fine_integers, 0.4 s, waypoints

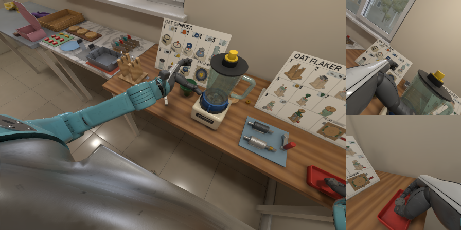R 441 -474 56, 72 8 -69, 11 -99 0, 12, tips 15 28 124, 15 65 125, 7 45 63. L 504 120 279, 53 -82 -23, -84 -54 0, 96, tips 15 37 106, 21 -130 107, 4 -131 108. Base. Camera 124 32 592, 50 25 -83, 45 -90 0
44079,-47424,5586,-28476,-1535,-12142,1173,1548,2802,12392,1516,6491,12489,657,4459,6278,50431,12020,27885,18338,-9936,14443,9600,1495,3663,10572,2108,-12995,10684,376,-13056,10809,0,0,0

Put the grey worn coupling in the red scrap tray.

46055,-48313,3436,-28559,-1506,-12053,0,1646,4399,11981,1764,4918,11998,658,4464,6273,50520,12064,27885,18337,-9936,14441,9600,1489,3652,10576,2110,-12931,10749,388,-13095,10771,13,-3,1
